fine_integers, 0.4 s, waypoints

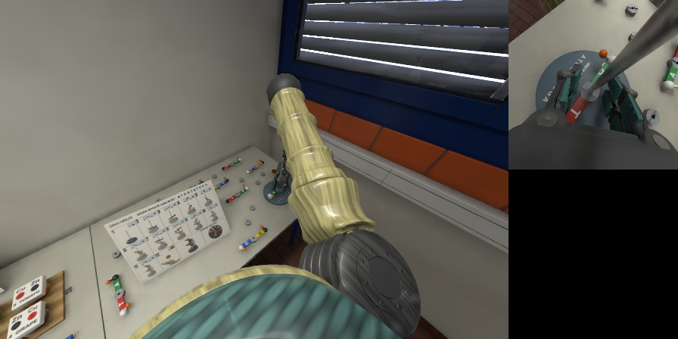R 520 -622 55, -22 60 -77, 94 35 0, 46. Base. Head -42 43. Camera 113 -57 840, 54 -49 -68, -67 -74 0
52017,-62199,5500,-14420,-20660,-5201,4626,0,0,0,-7326,7500

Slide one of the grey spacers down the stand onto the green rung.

54549,-66595,9743,-14004,-20880,-5159,4625,18,0,-1,-7324,7500
